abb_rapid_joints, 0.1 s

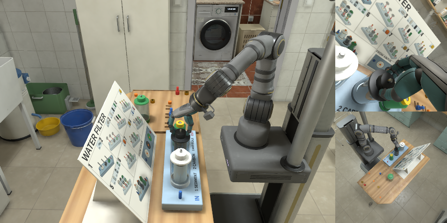R joints -68 -7 -20 110 -38 64 77, 380 211 166, -2 0 -100, 96 -27 -2, 30, tips 12 18 104, 20 61 105, 5 60 105. Torso joints 458. Base. Camera 408 883 684, 2 -84 -55, -100 -2 0
MoveAbsJ [-68.0,-6.8,-20.5,109.6,-38.5,64.3,76.6], vmax, fine, tool0;
g_MoveTo 30.3;
Set_thumb [11.7,17.6,104.3];
Set_index [19.9,60.9,105.1];
Set_middle [5.1,60.1,104.8];
Set_torso [458.5];
Set_base [0.0,0.0,0.0];

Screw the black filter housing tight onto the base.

MoveAbsJ [-66.2,7.8,-18.6,94.4,-33.7,86.2,104.9], vmax, fine, tool0;
g_MoveTo 15.6;
Set_thumb [16.7,37.7,99.3];
Set_index [18.9,50.9,103.1];
Set_middle [5.1,53.1,102.8];
Set_base [0.0,-0.1,0.0];
